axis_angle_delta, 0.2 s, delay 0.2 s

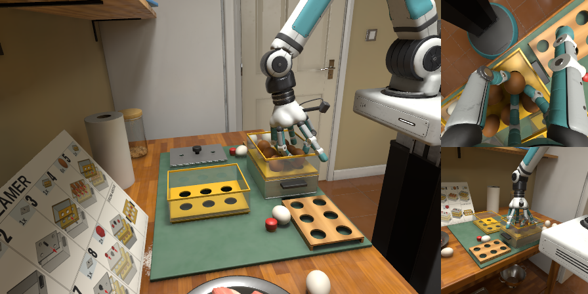R 431 55 125, -23 12 -97, 97 1 -23, 35, tips 0 -25 146, 100 -32 140, 15 21 147, -14 20 146, -89 -29 145. Base. Camera 751 756 459, -14 -91 -38, -99 16 -4

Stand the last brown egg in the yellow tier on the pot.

position: -0.1 0.1 -1.4; rotation: 0.78 -0.60 0.15 0.5; gripper: 2.0; thumb: 0.0 0.2 -0.1; index: 0.0 0.0 0.0; middle: -0.1 -0.2 -0.1; ring: 0.1 -0.1 -0.1; little: 0.0 0.0 0.0
base: 0.0 0.0 0.0
